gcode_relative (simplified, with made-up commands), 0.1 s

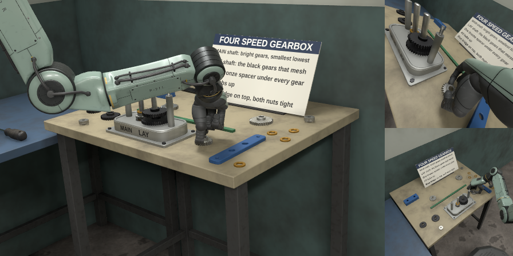R 537 -182 7, -7 10 -99, 85 52 0, 8, tips 23 37 128, 25 77 130, 8 53 77, -13 51 69. Base. Camera -426 -1104 494, 67 67 -32, 69 -72 -6

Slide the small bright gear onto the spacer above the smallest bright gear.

G91 G1 X-0.1 Y0.1 Z7.2 A0.0 B0.0 C0.0 S0.0
M100 (thumb) 0.7 1.0 -1.1
M100 (index) 0.3 -1.6 -0.4
M100 (middle) 0.0 1.8 -1.6
